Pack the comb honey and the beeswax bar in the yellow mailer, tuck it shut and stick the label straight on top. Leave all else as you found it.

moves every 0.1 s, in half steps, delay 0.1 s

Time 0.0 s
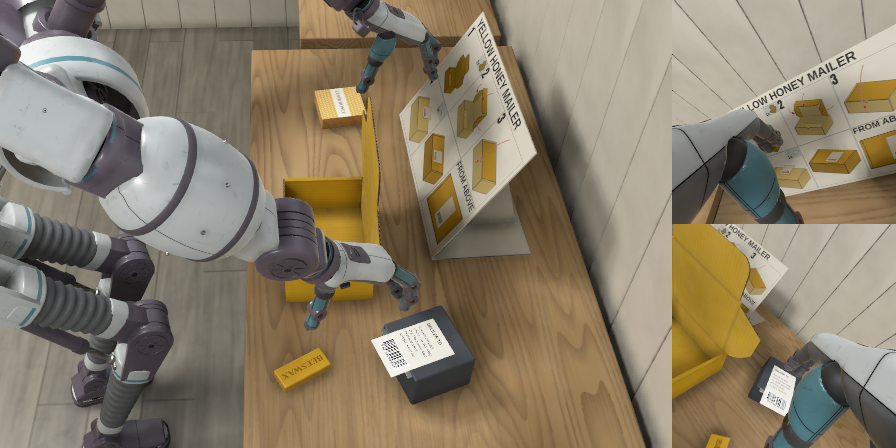C548 R509755437500600501593500536119t521486652i530630654m506630655e406622404 L531747567499600500407499464119t522514652i530370654m506370654e457707661

hold
R500494500e503488507 L500492500e503526494
R500478500e507468516 L500476500e507562485
R502460500500500498500e509450520 L500462502e507576473
R502450502e507440519 L500452502500500498500e507568463
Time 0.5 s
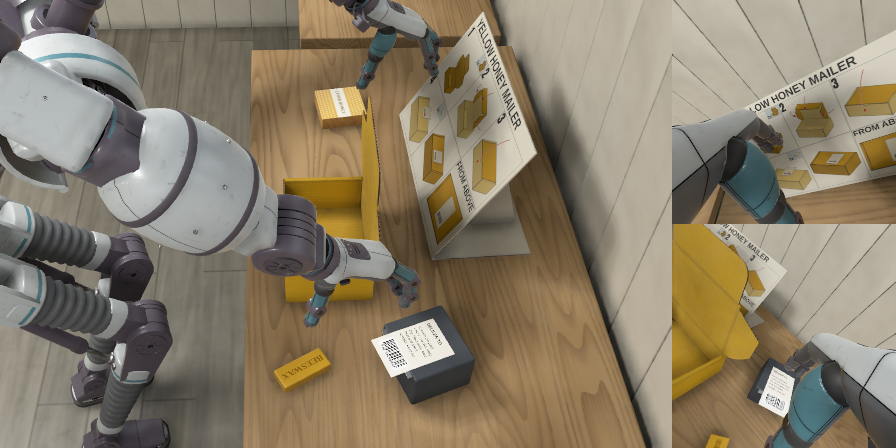C548 R509751437500600500593500536119t521486652i530630654m506630655e407619406 L531743567499600500407499464119t522514652i530370654m506370654e457713659

R500448500e507440519 L500448500e506558456
R498452500e507444517 L500454500e504552452
R500464500e512452510 L500468500e500550451
R500484500e520466503 L500488500502500502500e497558449
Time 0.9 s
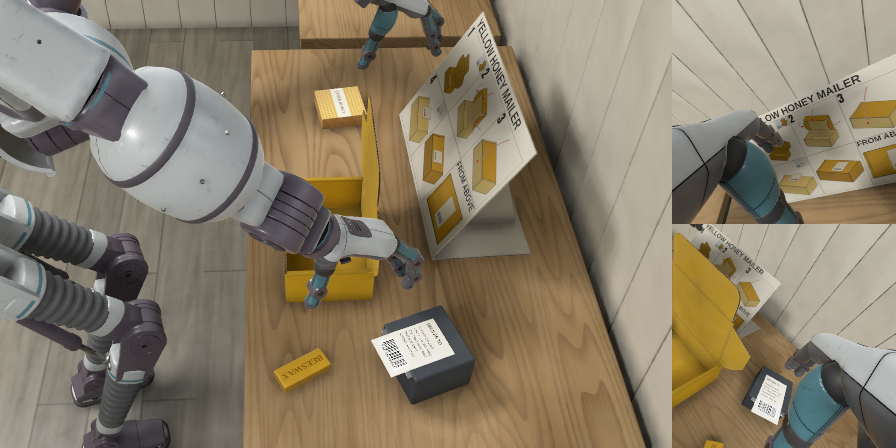C548 R509741437501600500594499535119t521486652i530630654m506630655e408606410 L531732567500600499407500464119t522514652i530370654m506370654e458726651

R502498500500500502500e516484503 L502502500e499550461
Re506498503 L502508498
R500500500
hold
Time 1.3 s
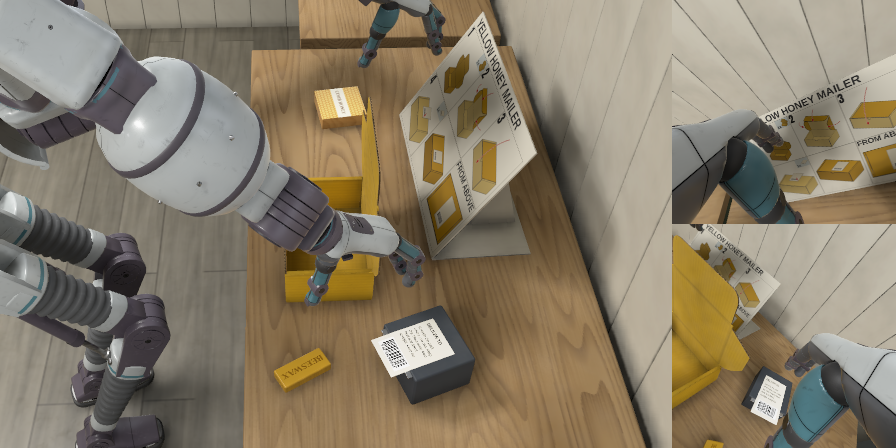C548 R509740437500600500594500535119t521486652i530630654m506630655e411602411 L531732567499600500407499464119t522514652i530370654m506370654e458735644

hold
B497500500
B489498500
B479497500
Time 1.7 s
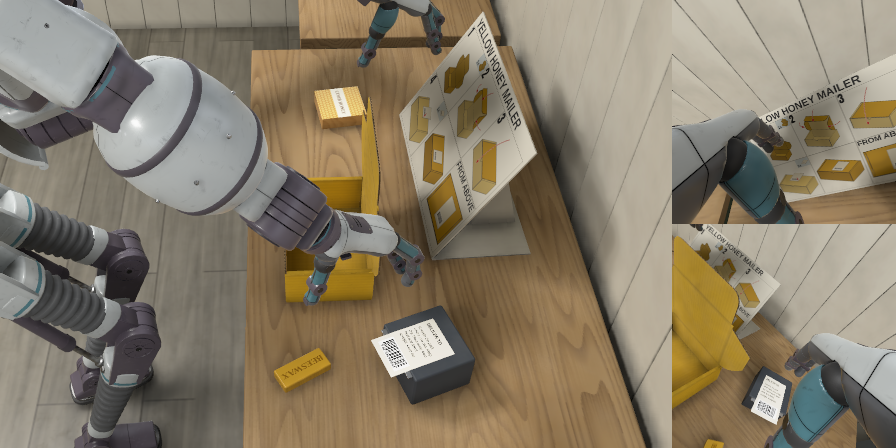C548 R508740437500600500594500535119t521486652i530630654m506630655e410602411 L531732567499600500407499464119t522514652i530370654m506370654e458735644

B468495499
B458494499
B449493499
B443492499
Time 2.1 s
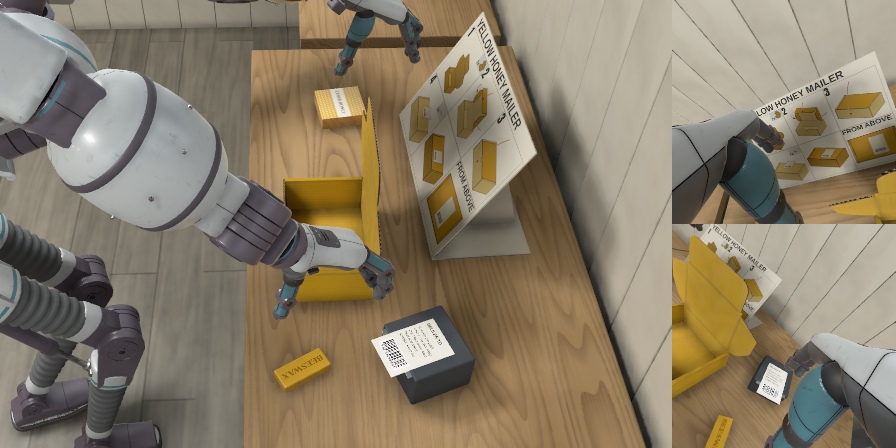C548 R495740430500600500594500535119t521486652i530630654m506630655e399602405 L518732559499600500406499465119t522514652i530370654m506370654e447735637

B438491499
B434491499
B432491499
B432491499
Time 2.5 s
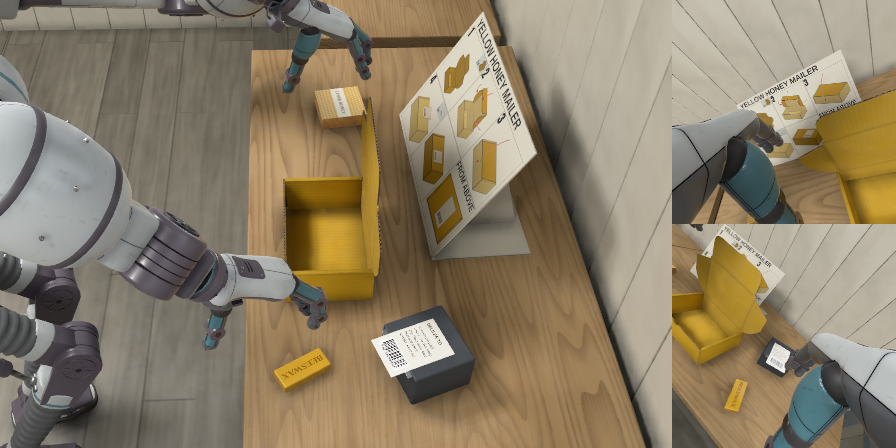C548 R471740416500600500594500535119t521486652i530630654m506630655e376602392 L494732545499600500406499465119t522514652i530370654m506370654e424735624

B434491499
B438491499
B443492499
B450493499
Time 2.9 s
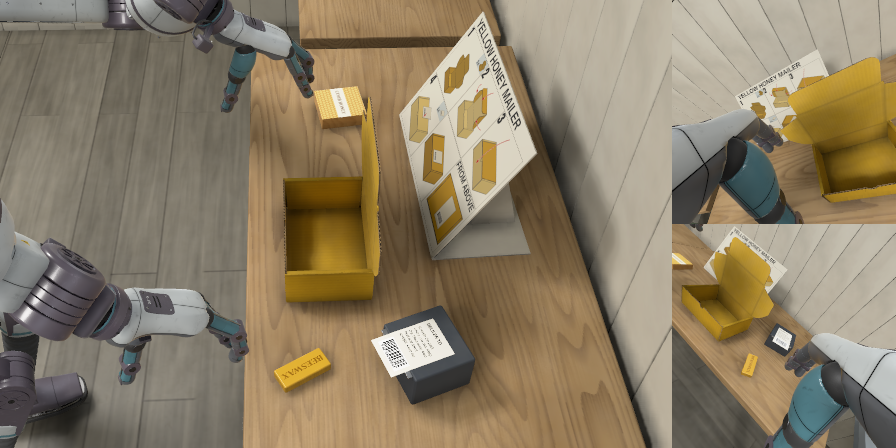C548 R445739402500600500594500535119t521486652i530630654m506630655e350602378 L468732532500600500406500465119t522514652i530370654m506370654e399735611

B458494499
B467495500
B477496500
B487498500
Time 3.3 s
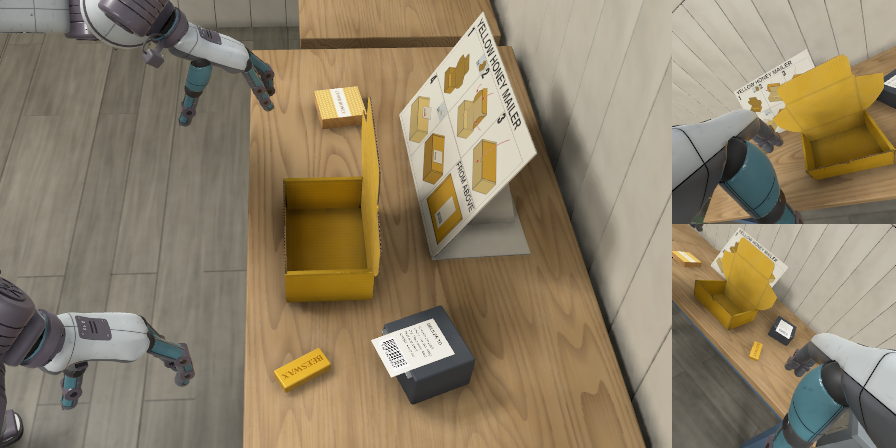C548 R430739394500600500594499535119t521486652i530630654m506630655e333602369 L453731523500600500406500465119t522514652i530370654m506370654e383735602

L506504503
hold
hold
hold
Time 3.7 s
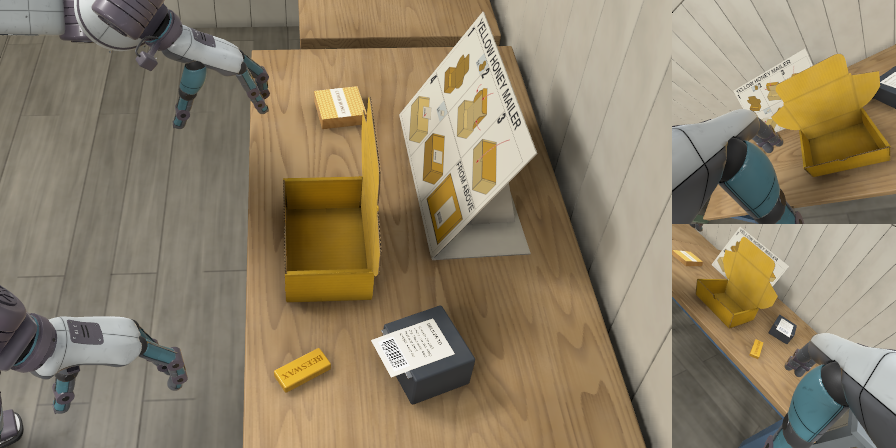C548 R429740393500600500594500534119t521486652i530630654m506630655e330602368 L452732523499600500406500465119t522514652i530370654m506370654e380735600

hold
hold
hold
hold
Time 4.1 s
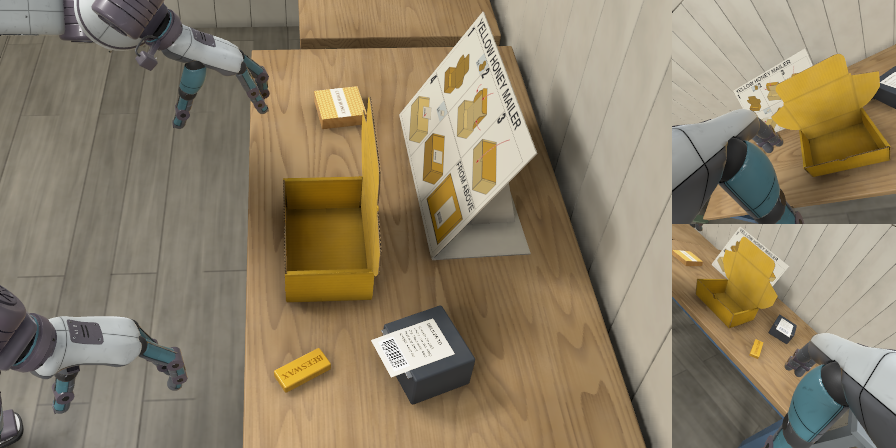C548 R428740393500600500594500534119t521486652i530630654m506630655e330602368 L452732522499600500406500465119t522514652i530370654m506370654e380735600

hold
hold
R514508502494508487500t500501501i500499501m500498500 L506506511t500499500i500501500m500501500e495484519
R532518504489518472500t500505501i500495501m500495500 L516514525502502500500t500496501i500502501e487468538
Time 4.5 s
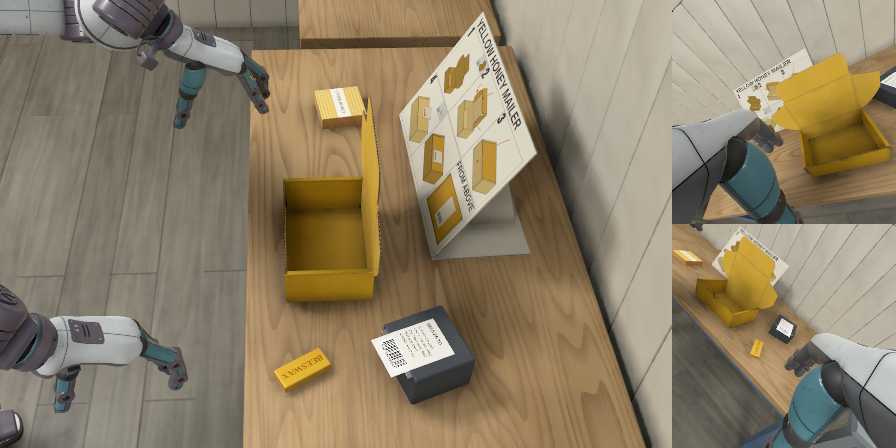C548 R429740393501600500594499534119t521486652i530630654m506630655e330602368 L452732522499600500406499466119t522514652i530370654m506370654e380735600

R550530507487522459500t500508501i500492501m500492500 L525520541t500499500i500501500e480456553
R564538507488524453500t500511501i500491500m500490500e529610395 L534526551502502500500m500501500e476464555
R575546511494522456500t500512501i500495499m500489500e553630398 L539532558502504500500e472486544
R585548513499516461500i500497498m500489500e567644406 L542536562502504500500e471502536
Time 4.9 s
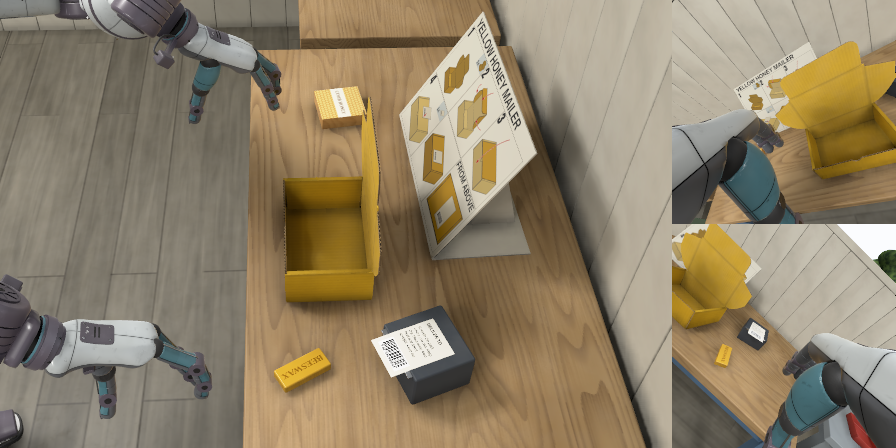C548 R441746394529595490595474519103t521495653i530617657m506620654e332616353 L458737532499600502406500467119t522512652i530372654m506371654e376727610

R590552518500512467500i500496499m500489500e578648425 L543538567502502500500
R594552521499512473500t500502498i500493499m500489500e589644445 L542536570504502501500
R595552527499512486500t500505499i500491500m500489500 L542538570504504501500
R596552531496510497500t500508500i500490500m500495500 L544536571504504499500
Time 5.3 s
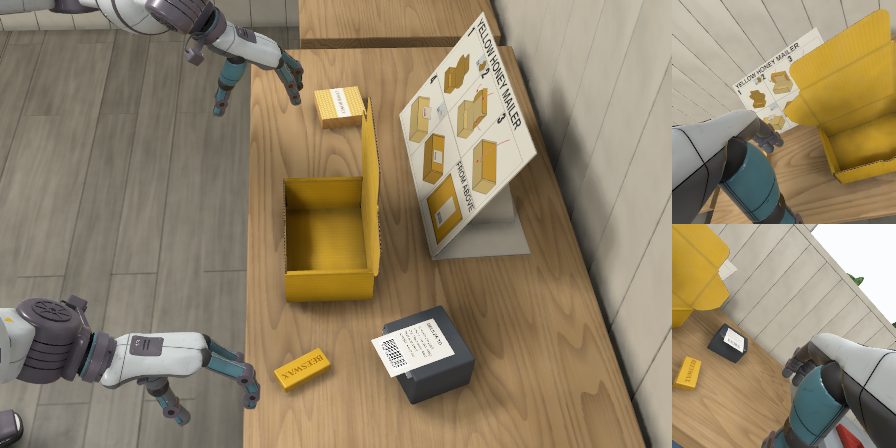C548 R461756398546588486589455510085t521504654i530611655m506606654e348646337 L467745546497600505405499469119t522512652i530372654m506371654e371728616

R593552537496500509500t500510500i500489500m500495500 L543538568504504499500
R590550540496488522500t500511500i500496500m500496500 L543536568
R576542540497476526500t500503500i500496500 L538534562502502498500
R554534538500466520500t500503500i500498500 L533530555502504498500e489518504
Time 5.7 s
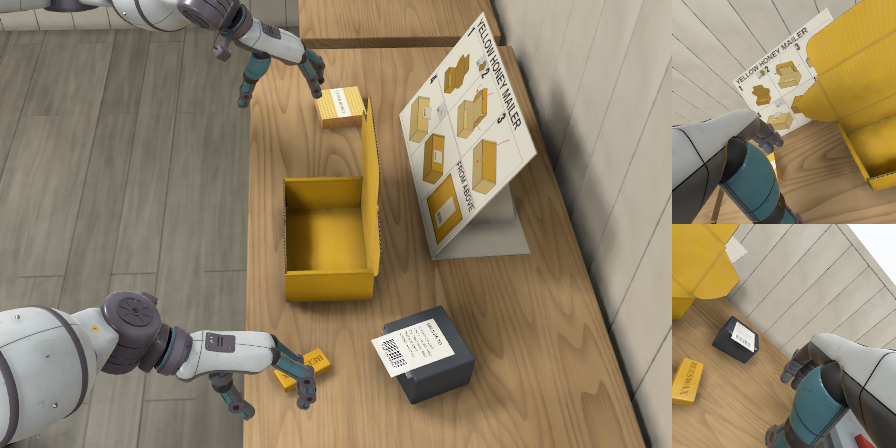C548 R480767406536592485593466515065t521515653i530601655m506600655e364672333 L476752561497600508404500472119t522512652i530372654m506371654e367730620

R540524536501462516500t500500499i500498500 L530528550502504500500e491516503
R531518530502462511500t500506500i500496500m500497500e512546500 L528526548502502498500e493508505
R524516527503464507500t500501500i500499500m500499500e505554497 L528524548504502499500
R518514525502466502500t500501500e495574491 L528526548
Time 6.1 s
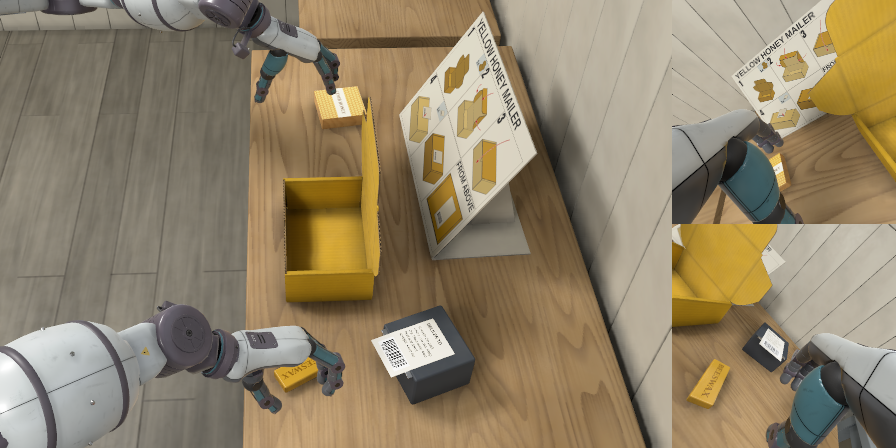C548 R488773413528596493589476539059t521518653i530597655m506597655e369684333 L482758571497599510403500474119t522512652i530372654m506371654e365732621

R514514523500466500500m500501500e487598494 L532526550502502498500
R512512522500464498500m500501500e490602498 L533528553504502499500
R509512528500462498500 L537530555504504501500
R507514532496458497500 L540536562504504501500
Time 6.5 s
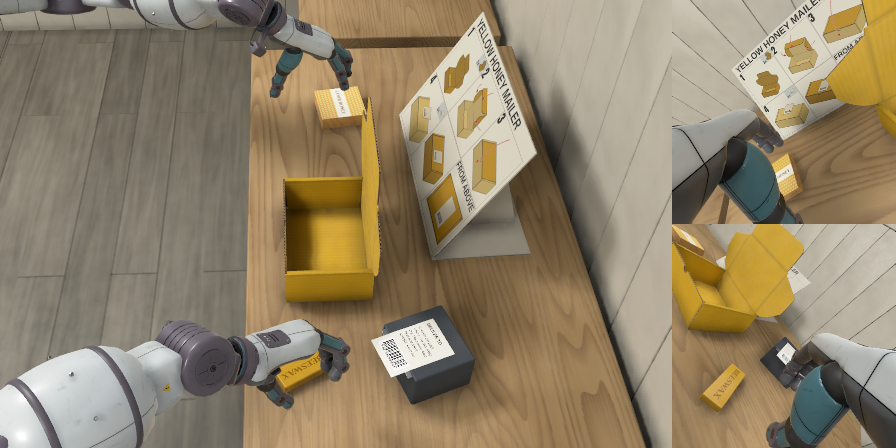C548 R490775418529596500576477561060t521518653i530598655m506598655e368703332 L489764582497599512403500476119t522512652i530372654m506371654e365732621

R504514535492454497500 L541538566504504499500
R502512537488450498500 L541536566
R498512536485446503500 L539536564504502499500
R498510534484442509500 L538534562504504499500
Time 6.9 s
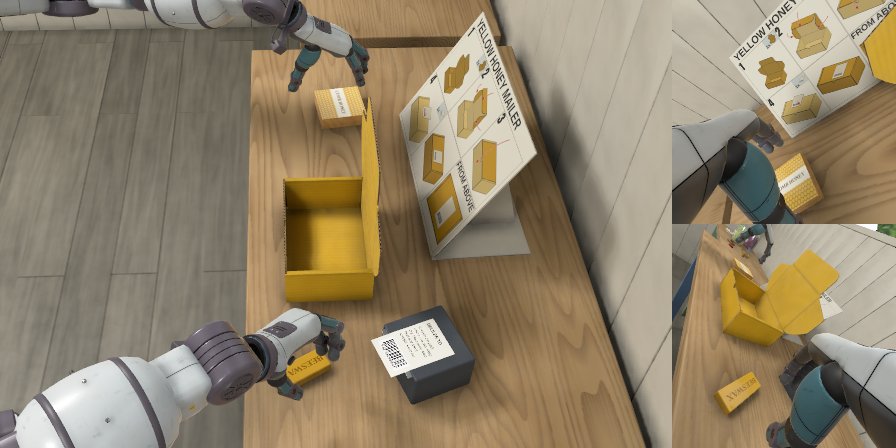C548 R491778426530595504550481584060t521518653i530598655m506598655e370719336 L498772596496599514402499478119t522512652i530372654m506371654e366732620

R498506532485438516500 L535530553
R497506530484438520500 L527522541502502498500e509492494
R495504528484438520500 L516514525
R493502525487438518500
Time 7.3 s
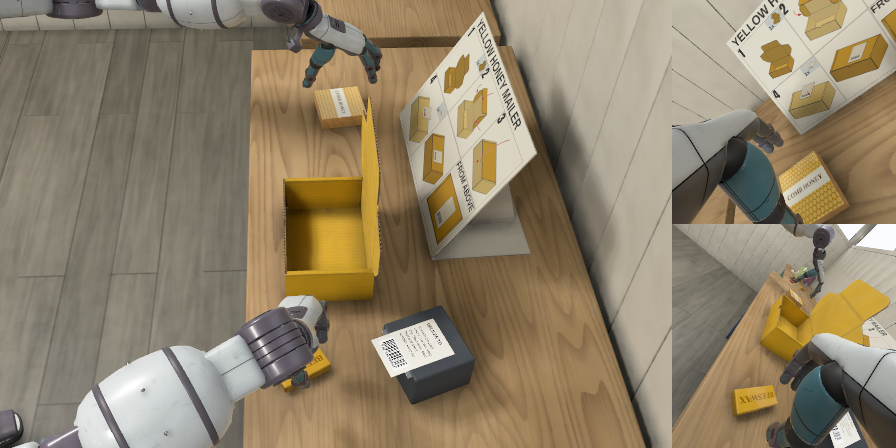C548 R490779432518598504509494599060t521518653i530598655m506598655e382736348 L505778607496599517402500480119t522512652i530372654m506371654e369732617

R492502525487438516500
R492504523489438516500
R494504521491442517500
R495504515491452515500
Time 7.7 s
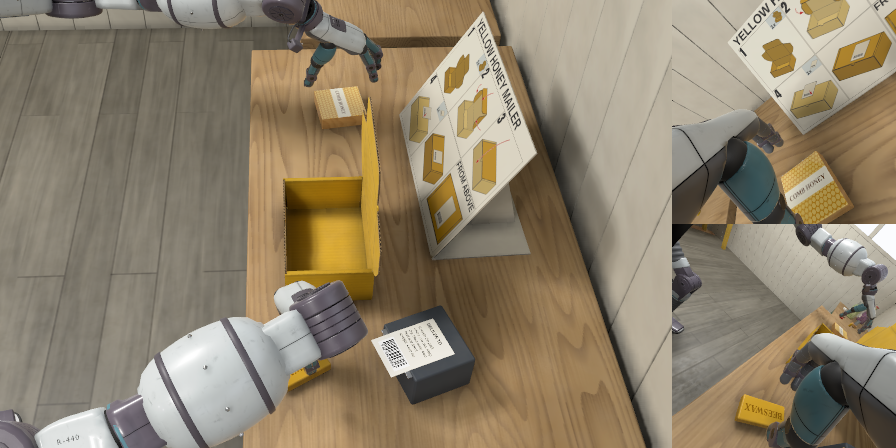C548 R488780438506600503464499593060t521518653i530598655m506598655e398742364 L505778607497599517402500480119t522512652i530372654m506371654e369731617

R496502509492468509500
R498502502495486505500
hold
hold
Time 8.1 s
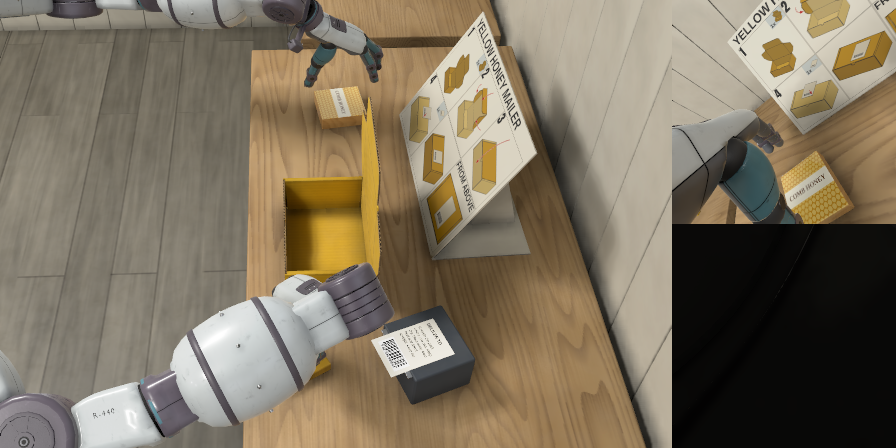C548 R487780440500600501446499584060t521518653i530598655m506598655e406742374 L505778607497599517402500480119t522512652i530372654m506371654e369731617

hold
hold
hold
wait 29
R500518500 L500520502
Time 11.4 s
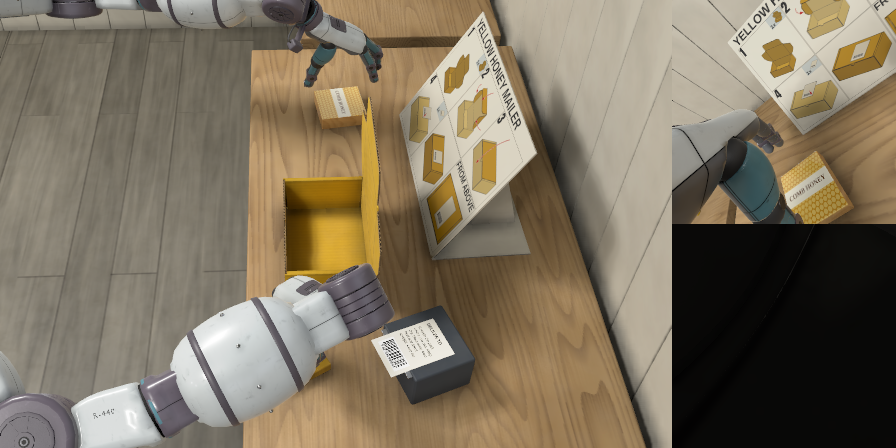C548 R487780440500600500446500584060t521518653i530598655m506598655e407742374 L505778607497599517402500480119t522512652i530372654m506371654e369731617

R500538500 L499540504t500502500i500498500m500499500
R500554500e494510499 L501558504
R500556500e494510499 L502560502t500501500
R498552498e493516503 L500556500500502500500m500499500
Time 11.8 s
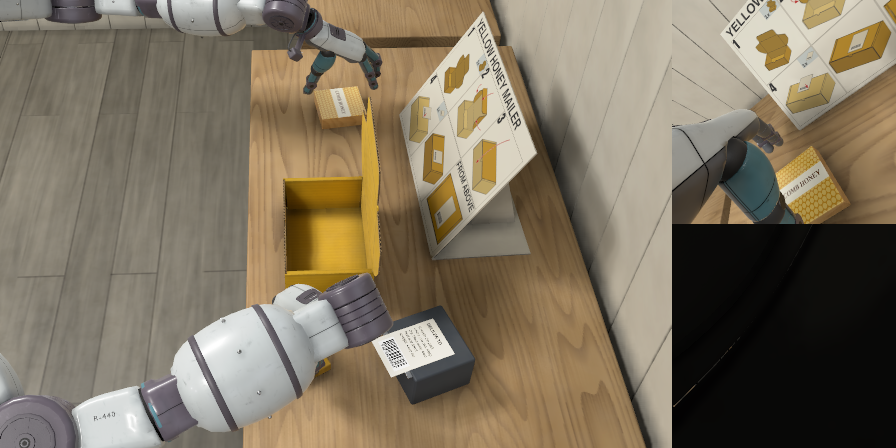C548 R487787440500600500446500584060t521518653i530598655m506598655e406744375 L505785608497599517402500480119t522514652i530370653m506371654e368735616

R498542500 L500542500
R500530500 L500532500
R500526500 L498528500
R500516500 L500516500
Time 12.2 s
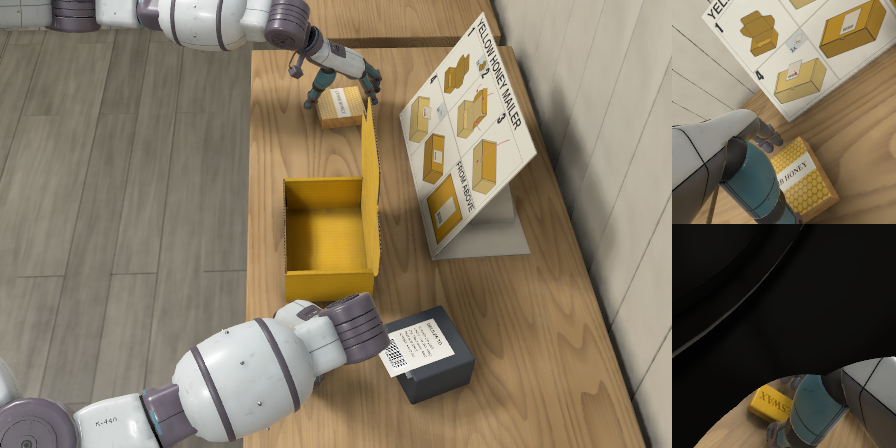C548 R487796439500600500446499584060t521518653i530598655m506598655e405747376 L505795608497599517402500481119t522514652i530370653m506370654e368739614

hold
R500512500500500500500
hold
Ri500501500
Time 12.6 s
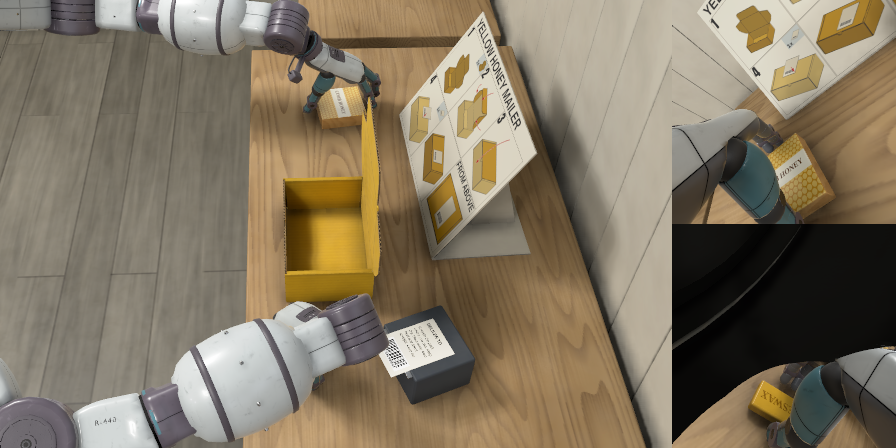C548 R487797440500600500446500584060t521518653i530598655m506598654e405747376 L505797608497599517402500481119t522514652i530370653m506370654e368740614

Rt500500501
L502502500
hold
Ri501501500
Rm500501500
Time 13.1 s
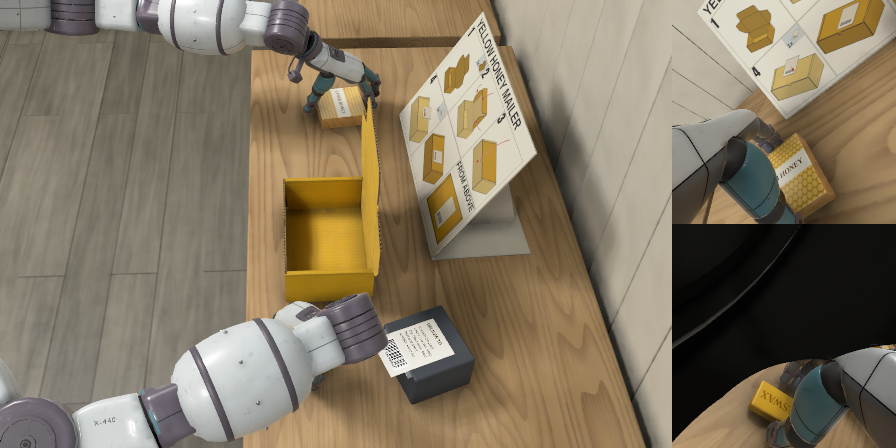C548 R487797440501600500446501584060t522518654i530598654m506598654e405747376 L505797608497599517402500481119t522514652i530370653m506370654e368740614

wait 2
R500508500t500503499i500497500m500497500 Lt500497501i500507501m500503500
R500504500t500507499i500493500m500493500 Lt500493501i500510501m500507500
R500502500t500511500i500490500m500490500 Lt500490501i500512501m500510500
Rt500511500i500488500m500489500 Lt500489500i500510500m500511500
Rt500510500i500489500m500489500 Lt500490500i500505500m500511500
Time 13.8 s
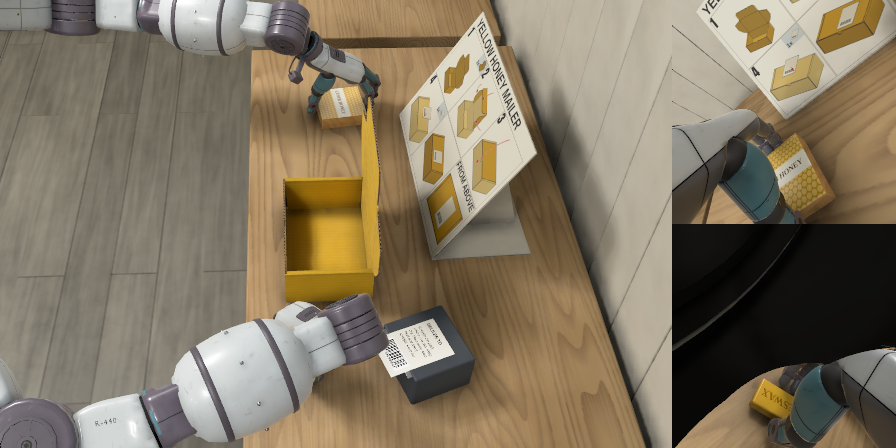C548 R487797439500600500446500584046t522524653i530591654m506590654e405747376 L505797608497599517402500481105t522505653i530382655m506378654e368740614

Rt500509500i500496500m500495500 Lt499500500i500504500m500505500
Rt500500499i499500500m500501500 Li500499500m500505500
Rt500506498i499497499m500500499 Lt500491501i500504501m500501500
Rt501512497i500492498m500497498 Lt501482501i500508501m500503500
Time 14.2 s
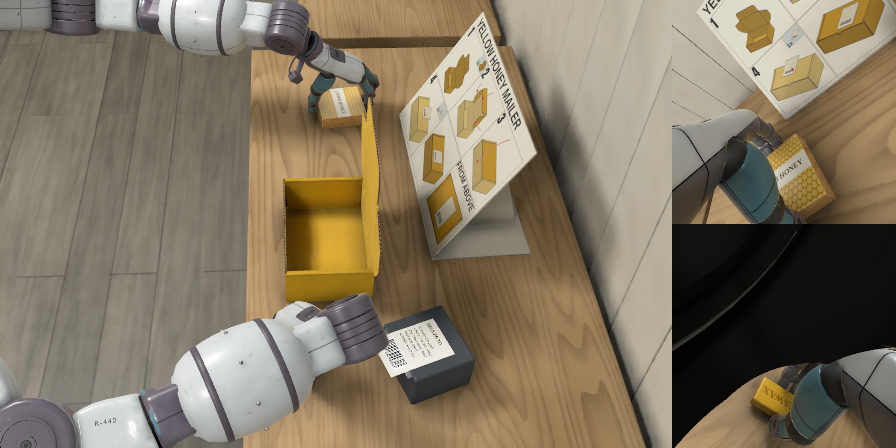C548 R487796439500600500446500584038t522528653i530586655m506586655e405747375 L505797608497599517402500481099t521504653i530384655m506385654e368740614

Rt501516497i500490498m500495499 Lt501477501i500512501m500504500
Rm500495499 Lt500480501m500506500
R500500500t501515497i500490498m500494499 L502498500
R500484500t501516497i500489498 L502482500
R500466500 L500462498
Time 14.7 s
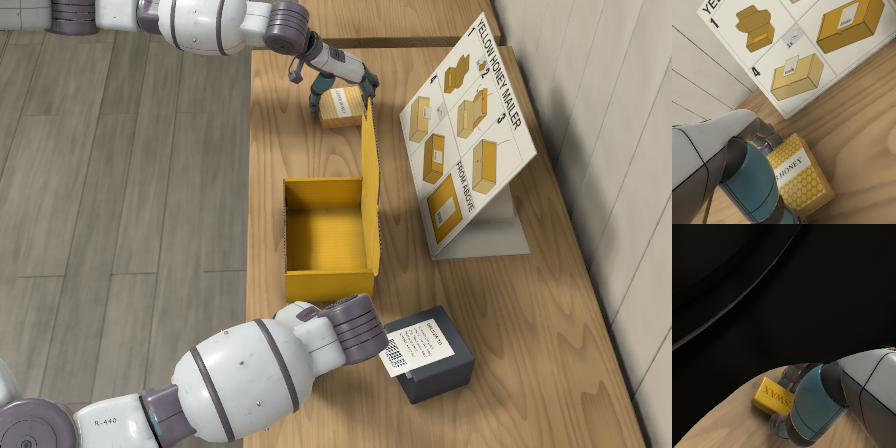C548 R487797440500600500446500584035t521529653i530585654m506585654e405747376 L505797608497599517402500481095t522500653i530385655m506384654e368740614

R500450502500504500500 L494444491500506500500
R497446504500510500500 L486440477500514500500
R495452505500522500500 L479452460500524500500e485484526
R494466509500530500500 L471468444500534502500
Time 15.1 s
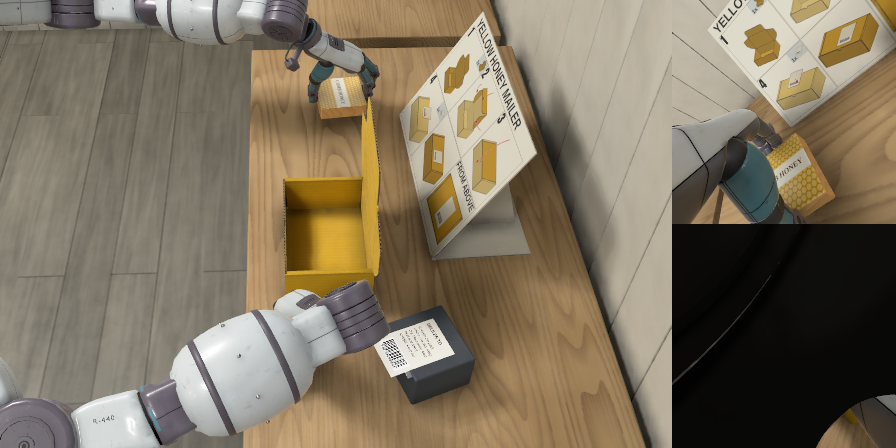C548 R487788440500600500449500586035t521529653i530584655m506585655e405745374 L504787606498599517401501486095t521500653i530385655m506384654e367737617

R494476513502536500500 L466476437500538502500
R494476513502538500500 L467476433500540500500
R492474511502538500500e476486465 L467476431500540500500
R492474511500536500500 L468476429498540502500
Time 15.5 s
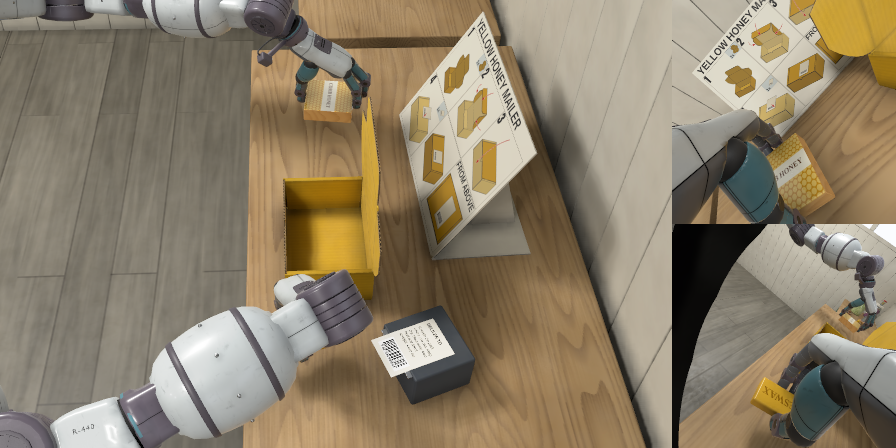C548 R485781443500600500472500596035t521529653i530584655m506585655e400744368 L498781593503598518401500512095t521500653i530385655m506384654e362736622

R494474511500536498500 L470478430498540502500
R494476513502538500500 L474480428498540502500
R494474513502538500500 L479480425498538502500t502481501
R492474511502536498500 L481478424500538502500e511492494
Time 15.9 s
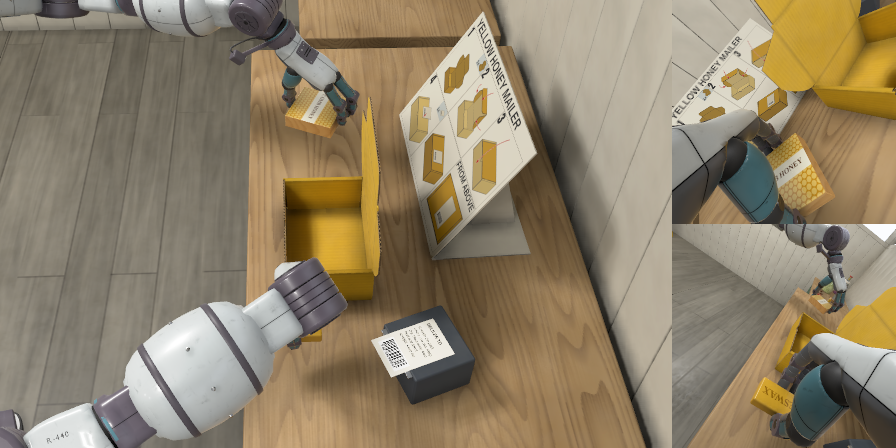C548 R484776445500600500500500600035t521529653i530584655m506585655e396741362 L492777579508598516409500541095t521500653i530385655m506384654e360736623

R492474511500536498500 L483482422500540502500e516492489
R492476511500536500500 L488482421498540502500e522494481
R494474513502536500500 L494482420498540502500e529494473
R494476513502536498500 L501484417500540500500e535496465
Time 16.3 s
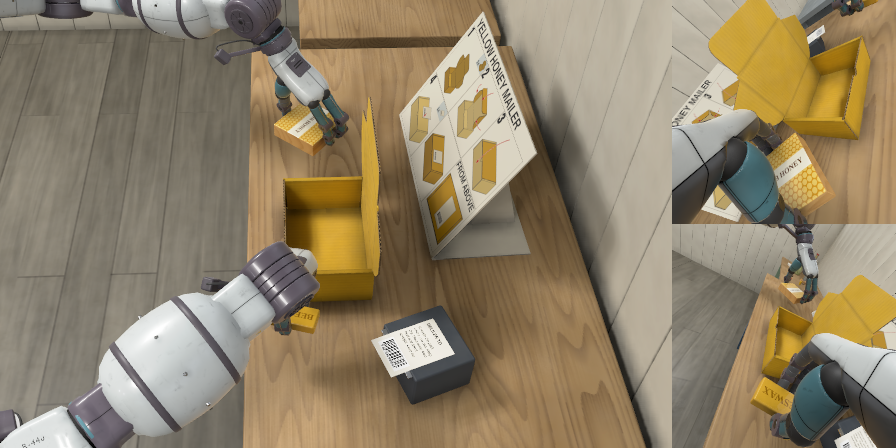C548 R482771448500600500527501596035t521529653i530584655m506585655e392738356 L488773562512598514424500565095t523500653i530385655m506384655e363735621

R494476511500536498500 L505488414500540500500e540496458
R492478511500532500500 L508490410500538502500e543496451
R495482507500524500500 L512492411500538502500e549494442
R497488506500516500500 L516494407500540500500e550494434
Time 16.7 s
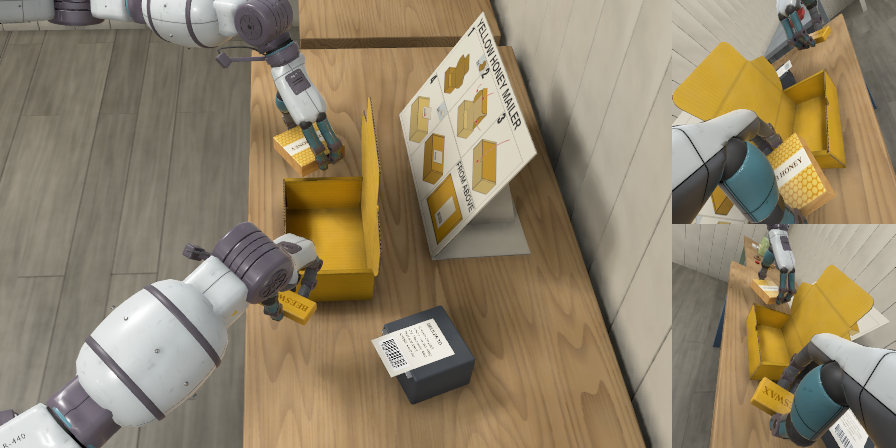C548 R481766451500600500551500586035t521529653i530584655m506585655e389734352 L489771544515598510446500584095t523500653i530385655m506384655e371734613

R500494502500508498500 L523498407498540500500t499481501i499513501e554492424
L527502407500538500500e555490416
L528504410500536500500e555486410
L529506416500534500500e551484407
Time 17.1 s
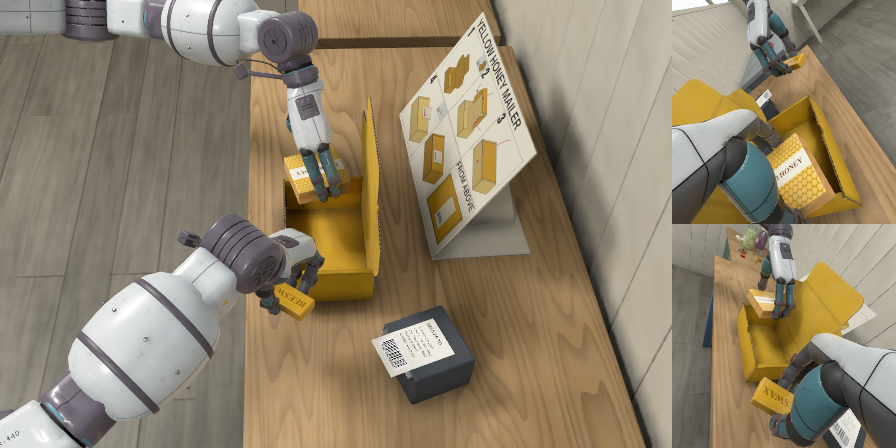C548 R481764451500600500557500582035t521529653i530584655m506585655e389733352 L494771524517598505473500596095t522500653i530385655m506384655e383732597

L524504435500526500500e540484422
L516504456500518500500e526488446
L508500479
hold
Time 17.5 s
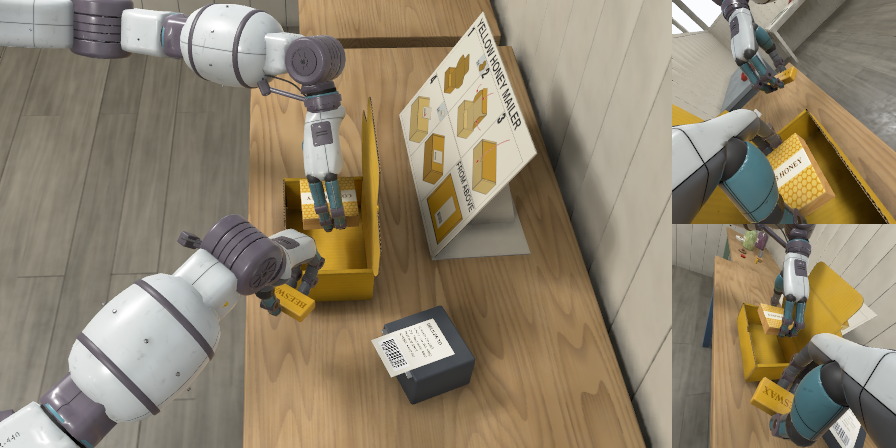C548 R481764451500600500557500582035t521529653i530584655m506585655e389733352 L499772509517599501493500600095t522500653i530385655m506384655e391729580

hold
hold
hold
hold
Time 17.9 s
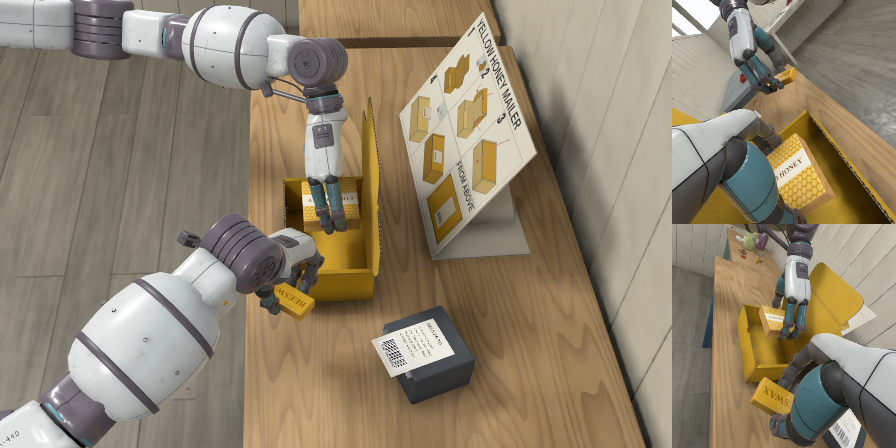C548 R481764451501600500557500582035t521529653i530584655m506585655e389733352 L499772509517599501494500600095t522500653i530385655m506384655e392729579

hold
hold
hold
L498512498
L497530495
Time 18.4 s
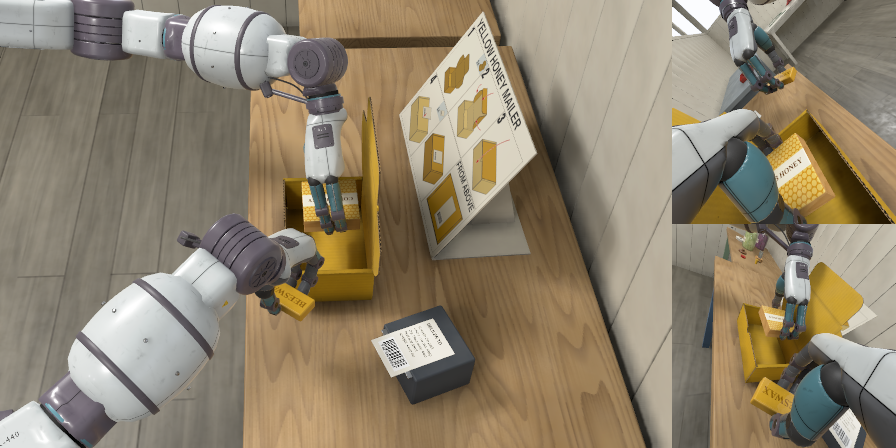C548 R481764451500600500557500582035t521529653i530584655m506585655e389733352 L499772509517599501494500600095t522500653i530385655m506384655e392729579

L497552495500502500500
L498562498
L500566498
L500562500
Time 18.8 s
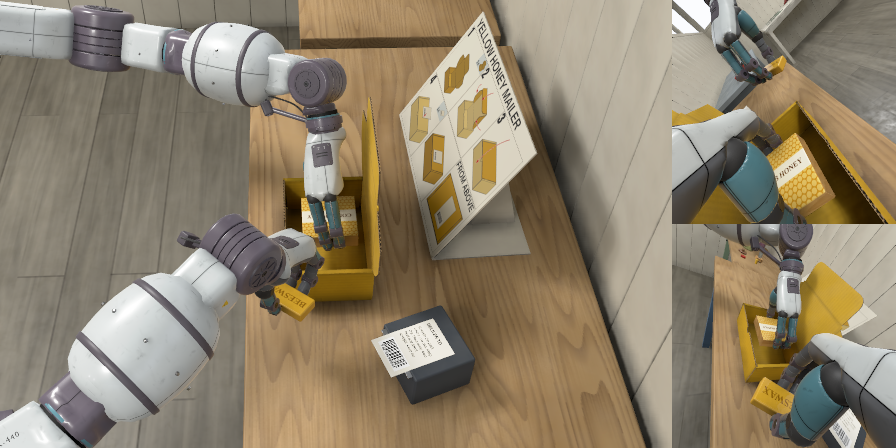C548 R481764451500600500557500582035t521529653i530584655m506585655e389733352 L499784508517599501495500600095t522500653i530385655m506384655e390734578

L500546500
L498534500
L498522498e498504500
L498518500
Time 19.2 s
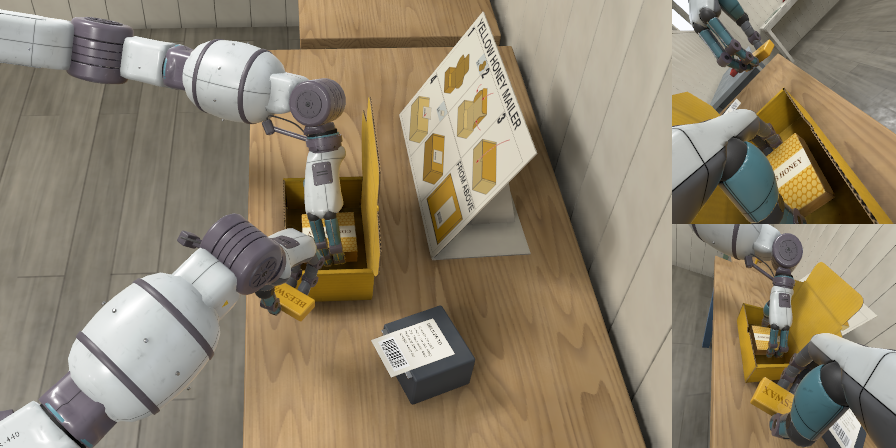C548 R481764451500600500557500582035t521529653i530584655m506585655e389733352 L499794508517599500495501600095t522500653i530385655m506384655e389739575

L500508502
L500502500
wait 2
L500500500t500491501i500506501m500503500
Lt501500500i500500501m500501500
Lt500501500i500499500m500499500
Lm500499500
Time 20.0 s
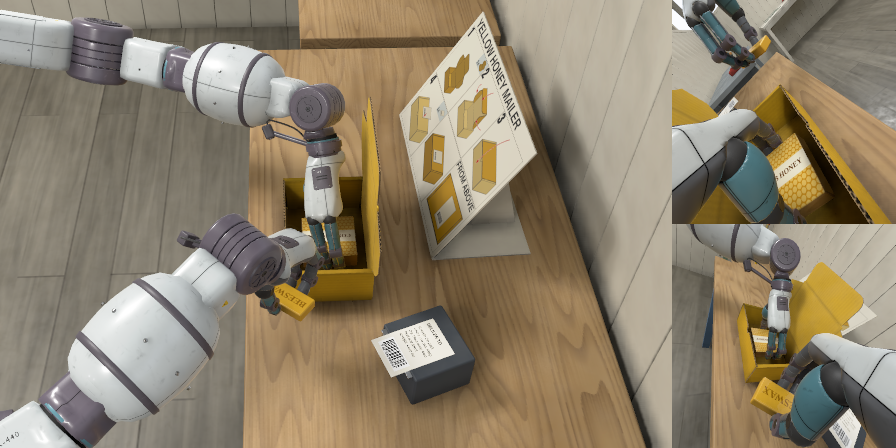C548 R481764451501600500557500582035t521529653i530584655m506585655e389733352 L499796508517599500495501600097t522501653i530384655m506384655e389740575

Lt499500500i500499500m500499500
Lt500501500i500499500m500498500
Lt500504500i500495500m500495500
Lt500505500m500495500
Lt500503500m500496500
hold
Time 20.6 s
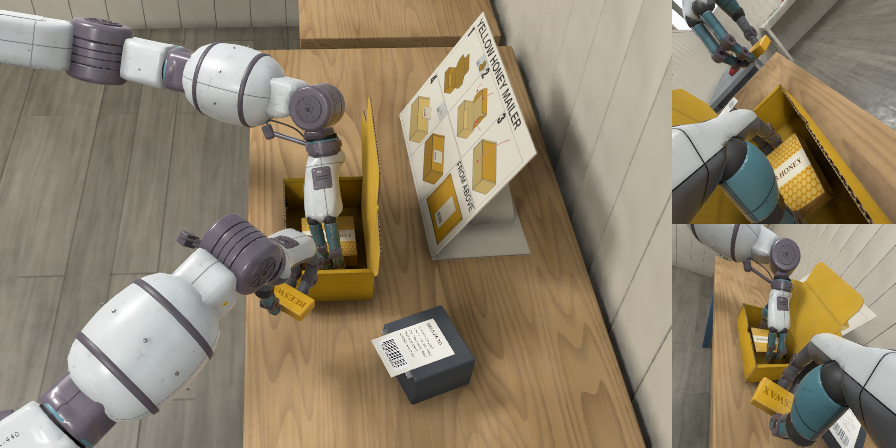C548 R481764451501600500557500582035t521529653i530584655m506585655e389733352 L499796508517599501495500600107t522506653i530379655m506379655e389740575

L500488500
L500470500i500499500
L500444500
L500424500
